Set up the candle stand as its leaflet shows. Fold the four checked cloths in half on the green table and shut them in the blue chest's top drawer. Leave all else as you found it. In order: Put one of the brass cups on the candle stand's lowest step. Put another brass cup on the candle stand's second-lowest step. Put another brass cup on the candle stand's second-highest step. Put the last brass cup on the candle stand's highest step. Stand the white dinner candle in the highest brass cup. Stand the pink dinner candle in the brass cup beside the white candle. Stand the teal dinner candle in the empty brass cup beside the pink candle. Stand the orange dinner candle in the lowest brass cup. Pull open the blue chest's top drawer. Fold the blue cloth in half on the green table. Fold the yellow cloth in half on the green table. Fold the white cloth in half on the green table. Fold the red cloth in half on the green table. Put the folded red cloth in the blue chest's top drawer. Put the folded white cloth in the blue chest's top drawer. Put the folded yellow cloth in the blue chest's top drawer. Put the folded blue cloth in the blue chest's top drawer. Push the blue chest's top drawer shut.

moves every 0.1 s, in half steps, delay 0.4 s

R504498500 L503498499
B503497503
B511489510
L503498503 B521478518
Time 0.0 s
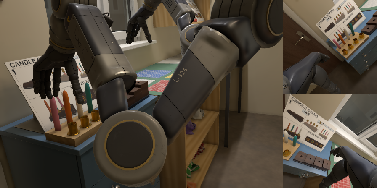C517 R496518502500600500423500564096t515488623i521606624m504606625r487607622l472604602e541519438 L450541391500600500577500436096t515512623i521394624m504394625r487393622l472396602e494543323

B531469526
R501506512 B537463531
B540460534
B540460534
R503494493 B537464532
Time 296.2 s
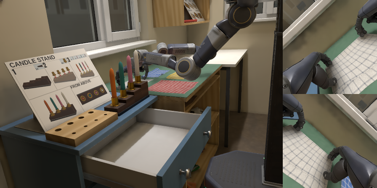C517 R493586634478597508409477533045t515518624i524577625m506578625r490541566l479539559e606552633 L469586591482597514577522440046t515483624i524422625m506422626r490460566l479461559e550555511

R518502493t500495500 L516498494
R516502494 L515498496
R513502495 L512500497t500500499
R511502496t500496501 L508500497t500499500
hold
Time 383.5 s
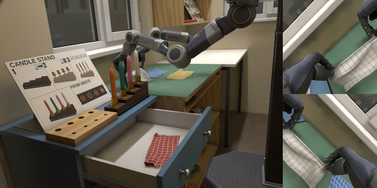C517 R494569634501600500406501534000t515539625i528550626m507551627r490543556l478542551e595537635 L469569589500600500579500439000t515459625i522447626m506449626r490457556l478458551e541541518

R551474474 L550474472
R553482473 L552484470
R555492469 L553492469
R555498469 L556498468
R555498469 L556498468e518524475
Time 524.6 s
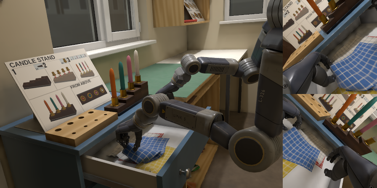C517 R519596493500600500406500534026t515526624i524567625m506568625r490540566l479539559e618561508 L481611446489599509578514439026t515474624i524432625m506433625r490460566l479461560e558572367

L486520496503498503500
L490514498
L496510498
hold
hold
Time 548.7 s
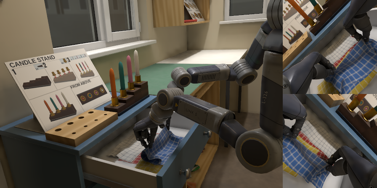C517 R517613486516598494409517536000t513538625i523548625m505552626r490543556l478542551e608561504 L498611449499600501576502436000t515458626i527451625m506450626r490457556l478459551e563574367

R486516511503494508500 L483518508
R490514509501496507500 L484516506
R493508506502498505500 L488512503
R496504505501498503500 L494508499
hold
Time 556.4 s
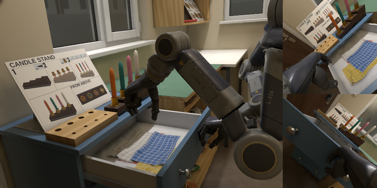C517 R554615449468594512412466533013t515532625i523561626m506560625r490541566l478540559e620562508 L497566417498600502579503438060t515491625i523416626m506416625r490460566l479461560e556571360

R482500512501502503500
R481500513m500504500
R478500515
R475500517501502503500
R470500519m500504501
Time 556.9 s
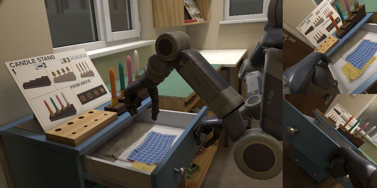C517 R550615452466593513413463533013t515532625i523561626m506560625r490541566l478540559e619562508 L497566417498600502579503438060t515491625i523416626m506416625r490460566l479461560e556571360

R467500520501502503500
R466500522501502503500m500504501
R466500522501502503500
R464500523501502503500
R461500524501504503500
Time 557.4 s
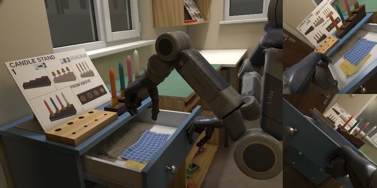C517 R543615456464592515414461534014t515532625i523561626m506561625r490541566l478540559e619562508 L497566417498600502579503438060t515491625i523416626m506416625r490460566l479461560e556571360

R461502524501504503500
R463502525501502503500
R463500525501502503500
R463500525501504503500m500501501
R463502525500504504500m500501501
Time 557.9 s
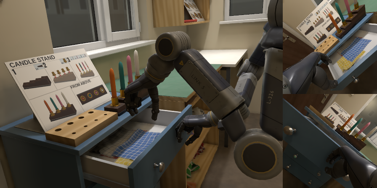C517 R533616461462591517416458535015t515532625i523561626m506562625r490541566l478540559e618562507 L497566417498600502579503438060t515491625i523416626m506416625r490460566l479461560e556571360

R463502525m500501500
R461500524499502502500m500500499
R461500524501504503500
R464502523501502503500e476494500
R464500523501500503500
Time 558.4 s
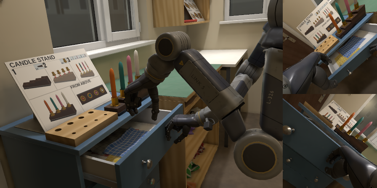C517 R523616467459589518418455537015t515532625i523561626m506563626r490541566l478540559e616562506 L497566417498600502579503438060t515491625i523416626m506416625r490460566l479461560e556571360

R464500523
R464500523501500503500
R464498522
R466498522501502503500m499501501
R469498521
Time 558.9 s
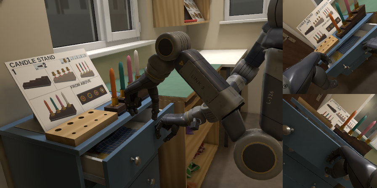C517 R512616473458588520420453537014t515532625i523561626m507561625r490541566l478540559e611561505 L497566417498600502579503438060t515491625i523416626m506416625r490460566l479461560e556571360

R470498519
R471498520m500502501e476486505
R474498519
R476498516
R478498515m500503500
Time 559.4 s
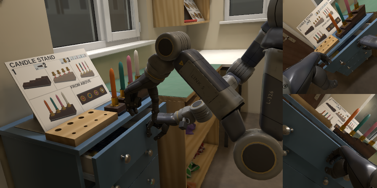C517 R504616477456587521421451537014t515532625i523561626m506561625r490541566l478540559e606560504 L497566417498600502579503438060t515491625i523416626m506416625r490460566l479461560e556571360

R481498513
R481498513
R484498512
R486498511
R489498510
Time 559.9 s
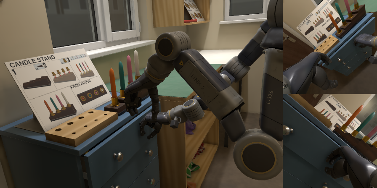C517 R496616481456587521421451537014t515532625i523561626m506561625r490541566l478540559e600558505 L497566417498600502579503438060t515491625i523416626m506416625r490460566l479461560e556571360

R491498505
R493498501m500499500
R495498502m500498500
hold
hold
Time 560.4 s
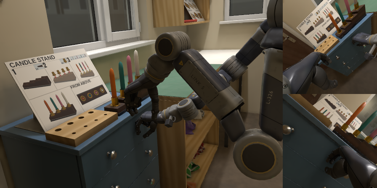C517 R492617484456587521421451537015t515532625i523561626m506564626r490541566l478540559e598556504 L497566417498600502579503438060t515491625i523416626m506416625r490460566l479461560e556571360

hold
R507498499t500493500i500508500m500507500 Lt500508500i500492500m500492500
R515496496498498499500t500484500i500516500m500515500 Lt500517500i500484500m500483500
R525494489497498497500t500477500i500521500m500518500e513498510 Lt500518499i500481499m500480500
R536492483498498495500t500474500i500525500m500521500e517500512 Lt500513498
R544490480498498495500t500475500i500526500m500526500e525504513
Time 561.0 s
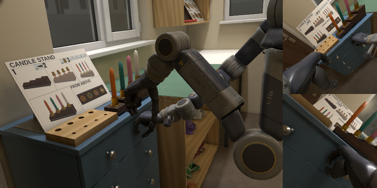C517 R491616485456587521421451537014t515532625i523561626m506562626r490541566l478540559e597556504 L497566417498600502579503438060t515491625i523416626m506416625r490460566l479461560e556571360

R548488480497500492500t500481498i500520498m500524499
R548482484497500492500t500488498
R549476489497498492500i500504499
R544468495496498489500
R539462502496498489500e519482530
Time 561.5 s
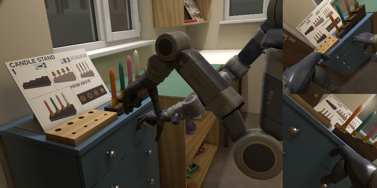C517 R498615481459589519419455537078t515500625i524595626m506591626r490541566l478540559e602557507 L497567417498600502579503438096t515512623i524395624m506394625r490460566l479461560e556571360

R534456506496498489500
R534454508496498489500
R530452511496498489500
R530454511496496489500
R530454511496498489500e509470530
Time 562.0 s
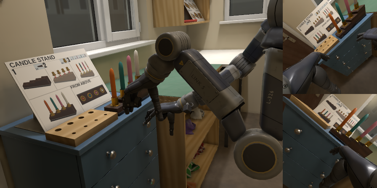C517 R512606479467593515415464537096t515488623i524606624m506606625r490541566l478540559e610556512 L497566417498600502579503438096t515512623i524395624m506394625r490460566l479461560e556571360

R530452511496498489500
R530452511496498489500
R530454511496498489500
R530454511497498488500
R530452511497498488500e505468524
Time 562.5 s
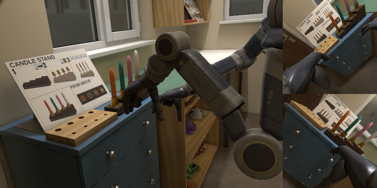C517 R521594482476596510411474537096t515488623i524606624m506606625r490541566l478540559e615549520 L497566417498600502579503438096t515512623i524395624m506394625r490460566l479461560e556571360

R529452508496498489500e505466524
R529454508496498489500
R527460508495498491500
R523464508497498492500
R516474507498498495500
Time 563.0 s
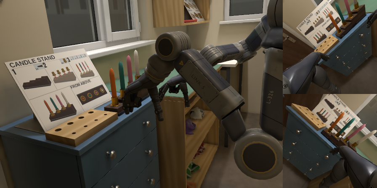C517 R528582485485599506408484536096t515488623i524606624m506606625r490541566l478540559e617541527 L497566417498600502579503438096t515512623i524395624m506394625r490460566l479461560e556571360

R512484503
R504492500499500497500
hold
R501500498
R503500499
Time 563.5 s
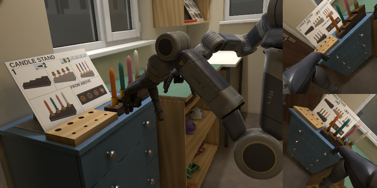C517 R535572487492600502406492534096t515488623i524606624m506606625r490541566l478540559e620535531 L497566417498600502579503438096t515512623i524395624m506394625r490460566l479461560e556571360

hold
hold
hold
hold
hold
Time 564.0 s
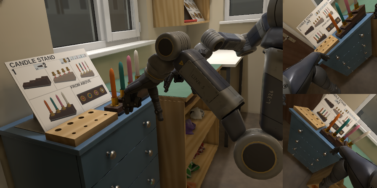C517 R536571487494600502406493534096t515488623i524606624m506606625r490541566l478540559e620535531 L497566417498600502579503438096t515512623i524395624m506394625r490460566l479461560e556571360

hold
hold
hold
hold
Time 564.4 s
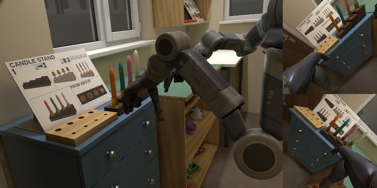C517 R536571487494600502406493534096t515488623i524606624m506606625r490541566l478540559e620535531 L497566417498600502579503438096t515512623i524395624m506394625r490460566l479461560e556571360

hold
hold
hold
hold
hold
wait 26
done
